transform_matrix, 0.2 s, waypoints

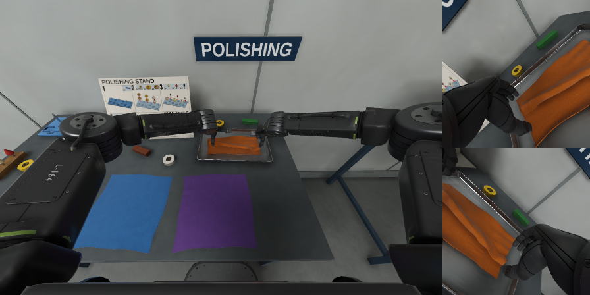R 612 -179 78, 0 0 -100, 100 0 0, 39, tips 13 13 104, 18 66 105, 4 65 105, -10 66 102, -23 68 91. L 628 37 78, 1 0 -100, -100 0 -1, 54, tips 13 -6 105, 18 -73 105, 4 -73 106, -11 -73 102, -23 -75 92. Base. Head 0 48. Camera 134 -1 566, 67 0 -75, 0 -100 0
right matrix: 0.003 1.000 0.003 0.612 1.000 -0.003 0.000 -0.179 0.000 0.003 -1.000 0.078; gripper: 0.039; thumb: 0.013 0.013 0.104; index: 0.018 0.066 0.105; middle: 0.004 0.065 0.105; ring: -0.010 0.066 0.102; little: -0.023 0.068 0.091
left matrix: -0.001 -1.000 0.011 0.628 -1.000 0.001 0.002 0.037 -0.002 -0.011 -1.000 0.078; gripper: 0.054; thumb: 0.013 -0.006 0.105; index: 0.018 -0.073 0.105; middle: 0.004 -0.073 0.106; ring: -0.011 -0.073 0.102; little: -0.023 -0.075 0.092
base: 0.000 0.000 0.000
head: -0.001 0.838

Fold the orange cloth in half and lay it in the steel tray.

right matrix: -0.002 1.000 -0.002 0.606 1.000 0.002 0.001 -0.180 0.001 -0.002 -1.000 0.082; little: -0.023 0.067 0.092
left matrix: 0.008 -1.000 0.002 0.616 -1.000 -0.008 0.002 0.040 -0.002 -0.002 -1.000 0.083; gripper: 0.055; middle: 0.004 -0.073 0.105
